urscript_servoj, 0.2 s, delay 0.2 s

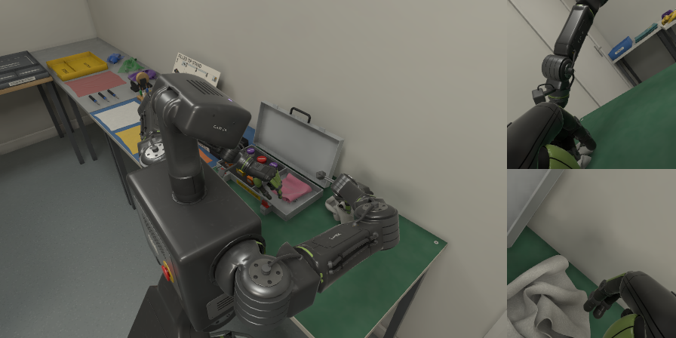R joints 83 2 -114 61 -132 45 -103, 634 48 72, 12 1 -99, 97 19 12, 45, tips 15 17 125, 23 77 126, 7 76 125, -10 40 66, -21 39 59. L joints 101 75 -139 112 13 25 51, 396 211 126, 22 -45 -86, -36 78 -50, 19, tips 15 -23 124, 15 -70 126, 7 -44 74, -10 -40 66, -21 -39 60. Torso joints 459. Base. Camera -142 -480 937, 43 66 -62, 83 -56 -2
servoj([1.4561, 0.0294, -1.9891, 1.0616, -2.3101, 0.7794, -1.7912]) # right
rq_move(137) # right
set_thumb([0.015, 0.017, 0.125]) # right
set_index([0.023, 0.077, 0.126]) # right
set_middle([0.007, 0.076, 0.125]) # right
set_ring([-0.010, 0.040, 0.066]) # right
set_little([-0.021, 0.039, 0.059]) # right
servoj([1.7694, 1.3069, -2.4300, 1.9602, 0.2189, 0.4340, 0.8954]) # left
rq_move(206) # left
set_thumb([0.015, -0.023, 0.124]) # left
set_index([0.015, -0.070, 0.126]) # left
set_middle([0.007, -0.044, 0.074]) # left
set_ring([-0.010, -0.040, 0.066]) # left
set_little([-0.021, -0.039, 0.060]) # left
set_torso([0.459])
set_base([0.000, 0.000, 0.0000])

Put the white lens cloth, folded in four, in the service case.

servoj([1.4164, 0.0019, -1.9921, 0.9567, -2.2230, 0.7009, -1.9297]) # right
set_middle([0.007, 0.077, 0.126]) # right
set_ring([-0.010, 0.040, 0.067]) # right
rq_move(207) # left
set_index([0.015, -0.070, 0.125]) # left
set_middle([0.007, -0.044, 0.073]) # left
set_ring([-0.010, -0.041, 0.065]) # left
